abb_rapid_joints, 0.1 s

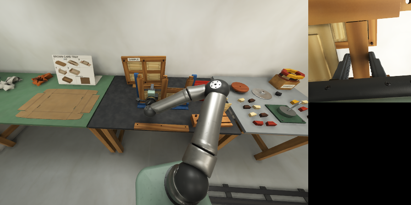R joints 41 64 70 132 11 -95 32, 616 53 216, 98 -21 1, 0 0 100, 35. Torso joints 514. Base. Head -9 47. Camera 12 137 706, 67 -11 -73, -16 -99 0
MoveAbsJ [41.1,63.9,69.6,131.5,10.9,-95.0,31.7], vmax, fine, tool0;
g_MoveTo 35.2;
Set_torso [514.2];
Set_base [0.0,0.0,0.0];
Set_head [-9.1,46.9];

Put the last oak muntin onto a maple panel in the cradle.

MoveAbsJ [40.1,66.1,67.3,131.1,8.6,-96.2,32.2], vmax, fine, tool0;
g_MoveTo 25.2;
Set_torso [513.0];
Set_base [0.0,-0.1,0.0];
